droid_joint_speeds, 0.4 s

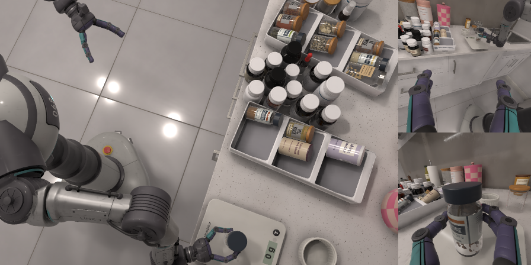R joints 99 29 -34 98 -22 99 118, 356 -452 104, 98 -18 -2, -18 -98 0, 39, tips 0 -25 96, 8 26 97, -8 26 97. L joints 142 71 32 135 -28 -17 34, 286 97 216, 29 -86 -42, -92 -37 10, 83, tips 0 50 96, 8 -49 97, -8 -49 97. Torso joints 408. Camera 305 -364 981, 11 21 -97, 90 -45 0

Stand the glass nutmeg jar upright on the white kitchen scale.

[-0.08, 0.04, 0.04, -0.07, 0.00, 0.01, -0.01, 0.70, 0.000, 0.000, 0.000, 0.000, 0.000, 0.000, 0.000, 0.000, 0.000, 0.00, 0.00, 0.00, 0.00, 0.00, 0.00, 0.00, 0.00, 0.000, 0.000, 0.000, 0.000, 0.000, 0.000, 0.000, 0.000, 0.000, -0.001]
